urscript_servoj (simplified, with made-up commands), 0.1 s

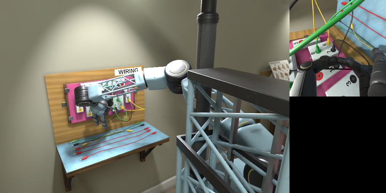R joints -94 65 66 75 -113 95 -53, -296 830 925, 50 68 -54, -52 -26 -81, 0, tips 0 -11 157, 30 109 169, 0 8 158, -30 109 169. Torso joints 336. Base. Camera -418 -308 1342, 28 91 -29, 95 -30 -1
servoj([-1.6467, 1.1356, 1.1461, 1.3156, -1.9687, 1.6630, -0.9218])
rq_move(255)
set_thumb([0.000, -0.011, 0.157])
set_index([0.030, 0.109, 0.169])
set_middle([0.000, 0.008, 0.158])
set_ring([-0.030, 0.109, 0.169])
set_torso([0.336])
set_base([0.000, 0.000, 0.0000])

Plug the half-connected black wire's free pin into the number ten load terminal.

servoj([-1.6529, 1.1427, 1.1400, 1.2821, -1.9738, 1.6514, -0.9373])
rq_move(254)
set_thumb([0.000, -0.008, 0.155])
set_index([0.030, 0.114, 0.165])
set_middle([0.000, 0.001, 0.157])
set_ring([-0.030, 0.113, 0.166])
set_base([0.000, 0.000, -0.0006])
